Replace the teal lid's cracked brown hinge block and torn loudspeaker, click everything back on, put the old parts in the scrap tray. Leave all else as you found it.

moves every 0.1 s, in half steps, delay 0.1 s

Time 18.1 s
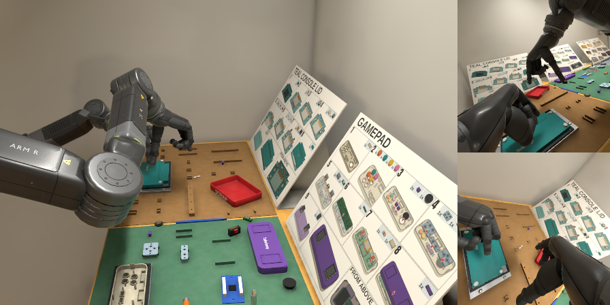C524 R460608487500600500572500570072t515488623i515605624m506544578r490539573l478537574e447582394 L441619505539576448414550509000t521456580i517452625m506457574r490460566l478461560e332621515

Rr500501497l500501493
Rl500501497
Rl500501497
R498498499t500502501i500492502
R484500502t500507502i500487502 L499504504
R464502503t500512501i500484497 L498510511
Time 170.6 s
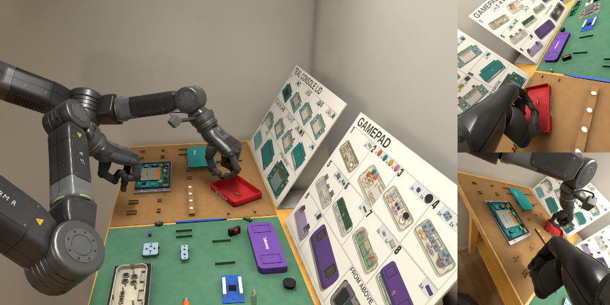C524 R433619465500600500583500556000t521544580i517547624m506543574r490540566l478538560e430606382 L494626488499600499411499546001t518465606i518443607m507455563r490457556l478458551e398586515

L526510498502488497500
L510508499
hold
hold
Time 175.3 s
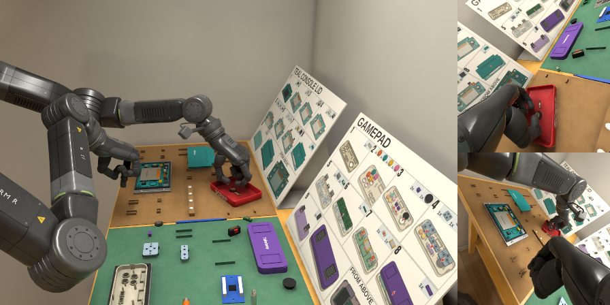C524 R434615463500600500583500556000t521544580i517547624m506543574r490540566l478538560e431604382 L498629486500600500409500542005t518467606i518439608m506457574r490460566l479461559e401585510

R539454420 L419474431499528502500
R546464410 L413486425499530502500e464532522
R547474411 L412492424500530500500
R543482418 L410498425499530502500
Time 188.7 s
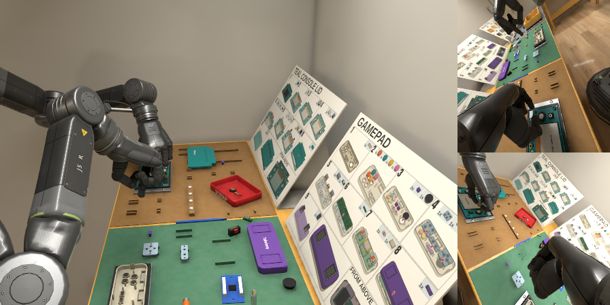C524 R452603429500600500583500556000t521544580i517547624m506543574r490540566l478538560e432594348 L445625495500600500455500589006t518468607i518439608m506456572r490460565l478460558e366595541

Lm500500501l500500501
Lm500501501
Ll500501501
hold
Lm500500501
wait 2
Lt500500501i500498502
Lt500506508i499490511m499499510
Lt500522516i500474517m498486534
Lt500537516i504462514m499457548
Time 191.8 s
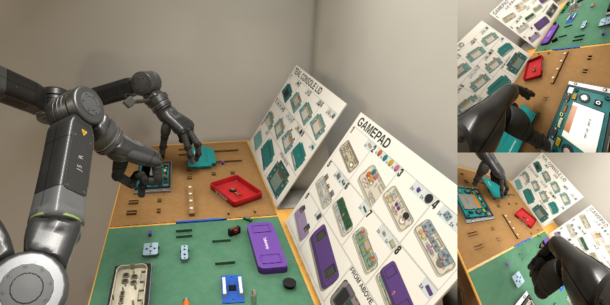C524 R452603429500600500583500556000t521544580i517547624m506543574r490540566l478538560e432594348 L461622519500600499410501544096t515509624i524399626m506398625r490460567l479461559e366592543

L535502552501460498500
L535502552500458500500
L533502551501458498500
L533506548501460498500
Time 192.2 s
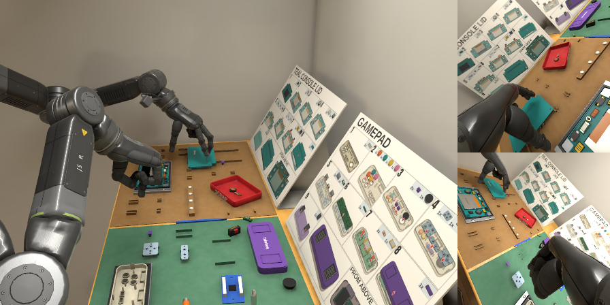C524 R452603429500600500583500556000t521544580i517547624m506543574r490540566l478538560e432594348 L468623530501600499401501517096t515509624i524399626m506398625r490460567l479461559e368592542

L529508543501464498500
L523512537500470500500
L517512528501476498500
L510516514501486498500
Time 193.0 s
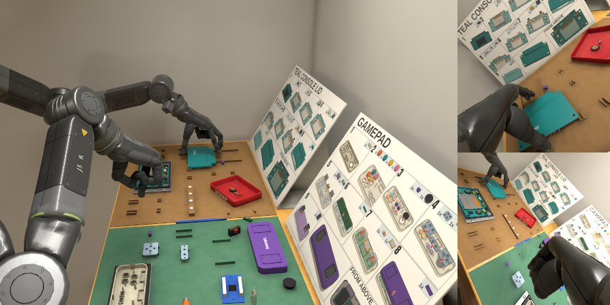C524 R452603429500600500583500556000t521544580i517547624m506543574r490540566l478538560e432594348 L475628539502600500401501490096t515509624i524399626m506398625r490460567l479461559e373592538

hold
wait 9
L498508499
L500516500
L498520499500498500500
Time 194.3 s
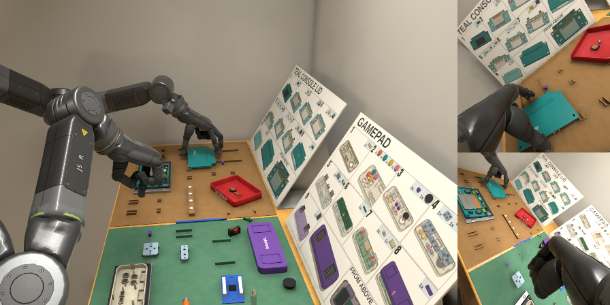C524 R452603429500600500583500556000t521544580i517547624m506543574r490540566l478538560e432594348 L475629539502600500401502490096t515509624i524399626m506398625r490460567l479461559e373592538

L498514499
L498508499
hold
hold
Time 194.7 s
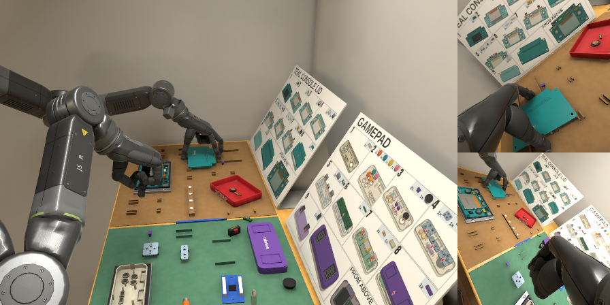C524 R452603429500600500583500556000t521544580i517547624m506543574r490540566l478538560e432594348 L475632539502600500401502489096t515509624i524399626m506398625r490460567l479461559e373594537

Lt500497501i500499500m500503500
Lt500494500i500505499m500508500
Li500509500m500505500
Li500505500m500505500
Lt499497500i500503500m500504500
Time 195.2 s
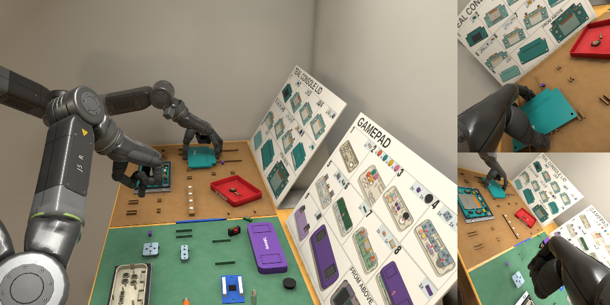C524 R452603429500600500583500556000t521544580i517547624m506543574r490540566l478538560e432594348 L475632539502600500401502489084t516503624i524406626m506404625r490460567l479461559e373594537

Li499500500m500501500r500500499
Lt500492501i500503500m500503500r500500498l500500499
Lt501488501i500505500m500505500r500500497l500500497
Lt501488501m500506500r500500497
Lt501488501i500507501m500507500r500500497l501500497
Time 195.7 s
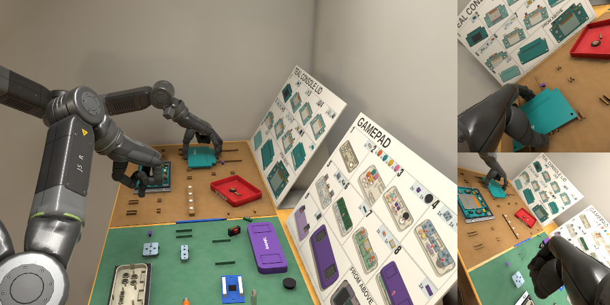C524 R452603429500600500583500556000t521544580i517547624m506543574r490540566l478538560e432594348 L475632539502600500401502489081t515501625i524406626m506405625r490460565l479461558e373594537

Lr500500497l501499497
Li499507501r500500497
Lt500488501r500500497l500500498
Lr500500497l500500498
L497490498t500482500i500509500m500509499
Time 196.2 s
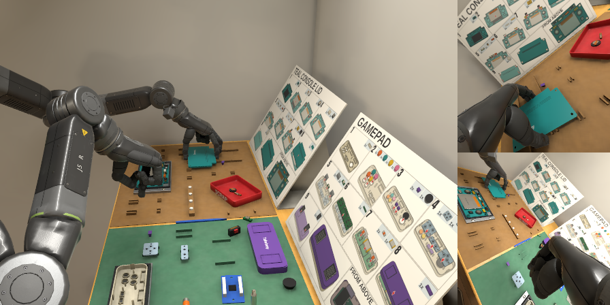C524 R452603429500600500583500556000t521544580i517547624m506543574r490540566l478538560e432594348 L475632539502600500401502489080t515501625i524406626m506406625r490460561l479460554e373594537

L494476494t501479500i500511500m500510499r500499498l500499498
L485466480t501478500m500511499
L467464456t501479501m500510500r499499499l500499499
L446472433t500482501i499509501m500509500r499499499l500499499
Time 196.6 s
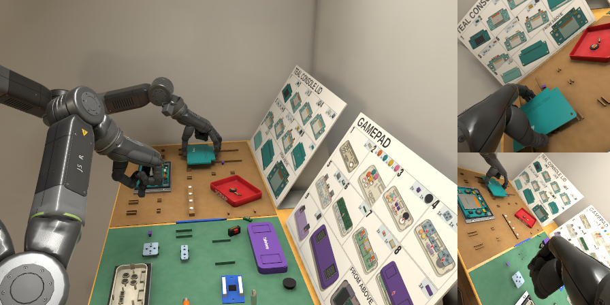C524 R452603429500600500583500556000t521544580i517547624m506543574r490540566l478538560e432594348 L474628538502600500401502489079t515501624i524407625m506407625r491460558l479460552e372593538

L435480418t500484501i499508501m500508500
L433490414t500485501m500507500r500499499l500499499
L434498415t501483501m500508500r500499499
L444502426t501481501i499510501m500509500
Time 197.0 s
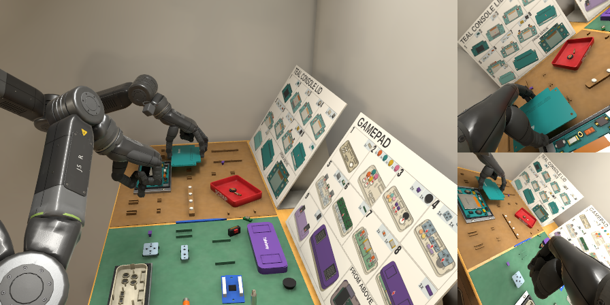C524 R452603429500600500583500556000t521544580i517547624m506543574r490540566l478538560e432594347 L465624526502600500401502489079t515501625i524407625m506407625r490459557l478459551e364598539

L455506438t501479500m499510499r500498499
L469508457i499511500
L478512471t501479500
L488508485
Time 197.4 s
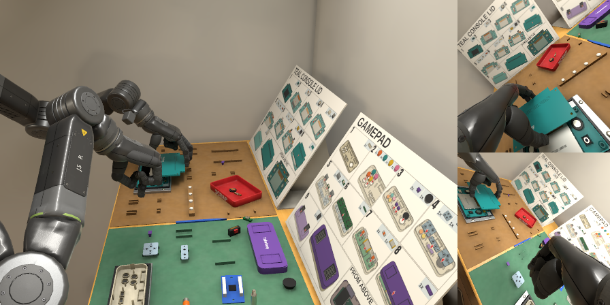C524 R452603429500600500583500556000t521544580i517547624m506543574r490540566l478538560e432594347 L454626511502600500401502489079t515500625i523407626m506407625r490457556l478458550e359602537

Lt501480501i500510501
Lt501483501i500508501m500508500
Lt500484501m500507500
Lt500485501
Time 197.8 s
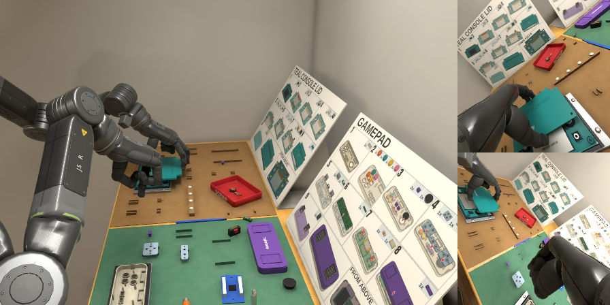C524 R452603429500600500583500556000t521544580i517547624m506543574r490540566l478538560e432594348 L453627509502600500401502489079t515501625i524407625m506407625r490457556l478458550e358603536

Lt500483501i500509501m500508500
Lt500482501
Lt500481501
Lt500480500i499510500m500510499
Lt501479500i499511500
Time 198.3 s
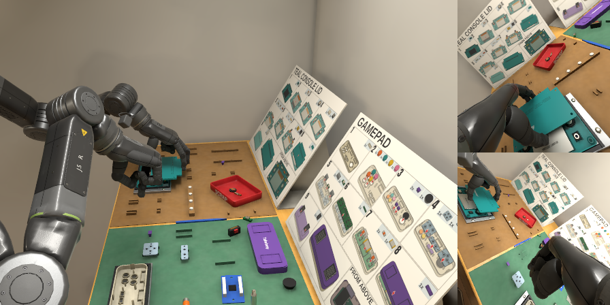C524 R452603429500600500583500556000t521544580i517547624m506543574r490540566l478538560e432594348 L453627509502600500401502489079t515500625i524407626m506406626r490457556l478458550e358603536

Lm500511499
Lm500510499
Lt501481501i500509501m500509500
L491498499t500484501i500508501m500507500
L479498498503498499500t500485501
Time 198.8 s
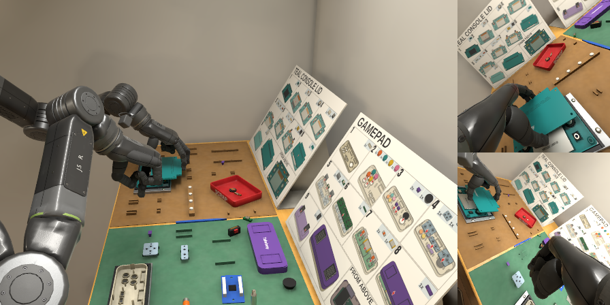C524 R452603429500600500583500556000t521544580i517547624m506543574r490540566l478538560e432594348 L453627509502600500401502489079t515501624i524407625m506407625r490457556l478458550e358603536

L466498497
L456500494503498499500t501483501i499509501m500508500
L457504495503498499500t501481501m500509500
L469510496i499510501
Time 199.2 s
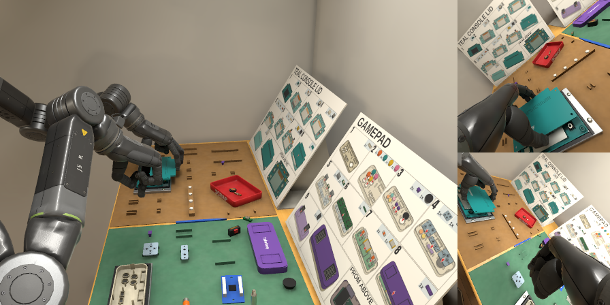C524 R452603429500600500583500556000t521544580i517547624m506543574r490540566l478538560e432594348 L447627509502600501401502488079t515501624i524407625m506407625r490457556l478458550e354603538

L482512498502500501500t501480500m500510499
L494512498502500501500t501479500i499511500
L498506499
L500502500
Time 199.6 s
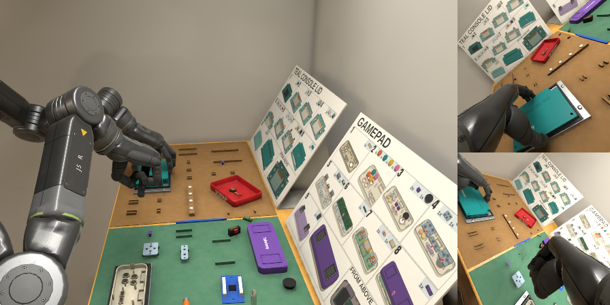C524 R452603429500600500583500556000t521544580i517547624m506543574r490540566l478538560e432594347 L443629508502600503401502487079t515501624i524407626m506407625r490457556l478458550e350604538

Lt501480501i500510501
Lt501482501i500509501m500508500
Lt501484501i500508501m500507500
Lt500488501i500506501m500505500
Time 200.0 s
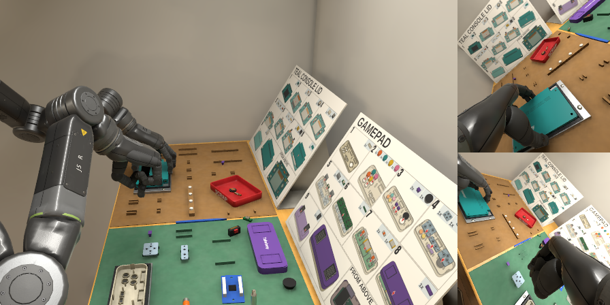C524 R452603429500600500583500556000t521544580i517547624m506543574r490540566l478538560e432594348 L443629508502600503401502487079t515501624i524407625m506407625r490457556l478458550e350604538

Lt500496500i500502500m500502500
Lt500501500i500499500m500499500
Lt500501500m500499500
Lt500501500i500498500m500498500
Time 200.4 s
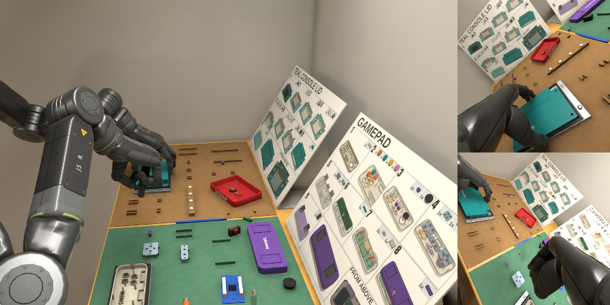C524 R452603429500600500583500556000t521544580i517547624m506543574r490540566l478538560e432594348 L443629508502600503401502487081t515502624i524406625m506406625r490457556l478458550e350604538

Lt500502500i500498500m500498500
Lt500504500i500494500m500495500r500501501l500501501
Lt500505500m500495500r500501502l501503503
Lt500503500r500502506l500501504
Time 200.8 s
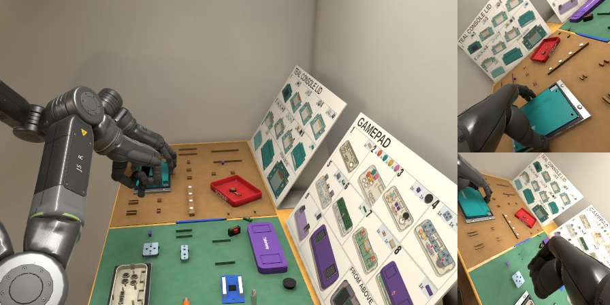C524 R452603429500600500583500556000t521544580i517547624m506543574r490540566l478538560e432594348 L443630509502600503401502487087t515505624i524403625m507403625r490457556l478458551e350604538

Lt500500501r500501504l500501503
Lr500502506l500500506
L498494499r500501505
L498490499
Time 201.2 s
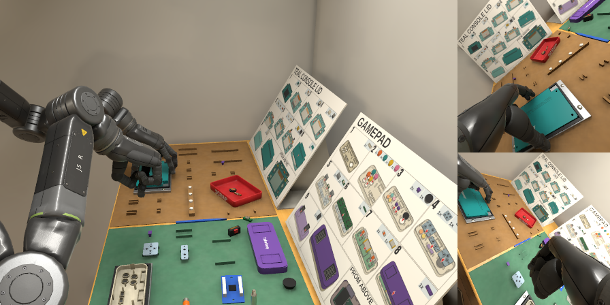C524 R452603429500600500583500556000t521544580i517547624m506543574r490540566l478538560e432594348 L443630509502600503401502487094t515508624i524399625m507400625r490459561l478460555e350604538

L500486500e504492508
L500484500r500500501l501500501
L500484500
L498484499
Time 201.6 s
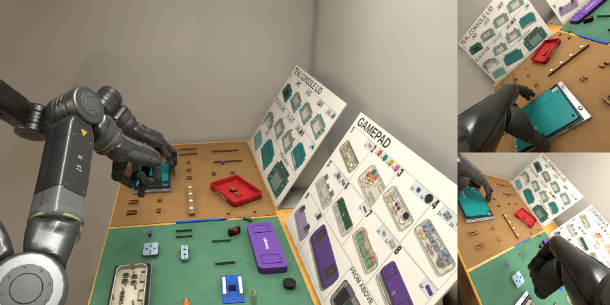C524 R452603429500600500583500556000t521544580i517547624m506543574r490540566l478538560e432594348 L443627508502600503401502487093t515507625i524399625m507400625r490460565l478461559e351603539

hold
hold
hold
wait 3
L500490500
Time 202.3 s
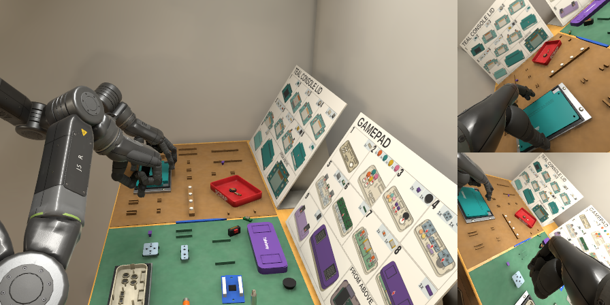C524 R452603429500600500583500556000t521544580i517547624m506543574r490540566l478538560e432594348 L443626508502600503401502487093t515507625i524399625m507400625r490460566l479461560e352603539

L500484500
L500482500
L498486499
hold
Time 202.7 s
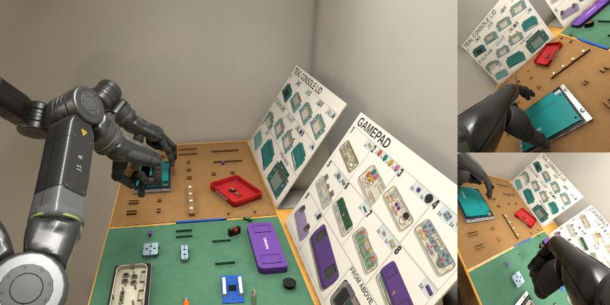C524 R452603429500600500583500556000t521544580i517547624m506543574r490540566l478538560e432594348 L443623509502600503401502487093t515507625i524399625m507400625r490460566l479461560e352602539

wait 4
Li499500500m500501500
Lt500501500i497499500m499514499
Lt500503499i494497499m498542484
Lt500504499i493496499m499553461
